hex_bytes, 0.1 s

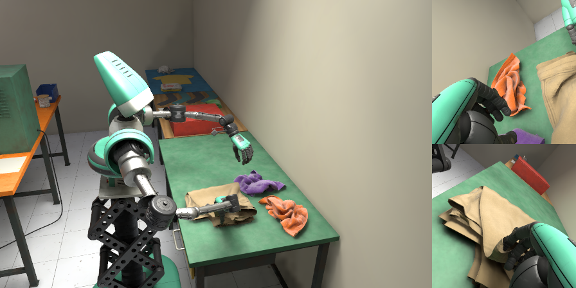R 26 971 1270, -7 97 23, -23 -24 94, 46, tips 13 8 124, 21 82 125, 4 56 120, -13 56 117, -27 58 108. L 139 819 1512, 13 99 3, -63 6 78, 22, tips 15 -28 124, 21 -65 125, 4 -65 125, -13 -66 122, -28 -68 109. Base. Camera 1841, 0 43 90, 100 -1 0

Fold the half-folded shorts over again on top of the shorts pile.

8008008008008008009018008008008008008008067D67E08087E27E380B7D57F4800800800800800800C4C800800800800800800800800800800800800800800800800800800
